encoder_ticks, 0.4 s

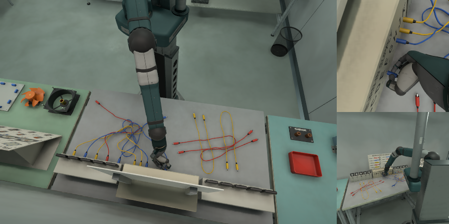R joints -38 81 63 10 132, 608 455 43, 28 79 -54, 20 -60 -78, 1, tips 17 35 106, 19 56 108, 7 45 62. Torso joints 867. Base. Camera 710 534 943, -38 -22 -90, -48 88 -1
1610,2975,2760,2161,3550,1,17,35,106,19,56,108,7,45,62,867,0,0,2048

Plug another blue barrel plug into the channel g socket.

1611,2976,2756,2162,3550,0,17,34,106,19,57,108,7,45,62,867,0,0,2048
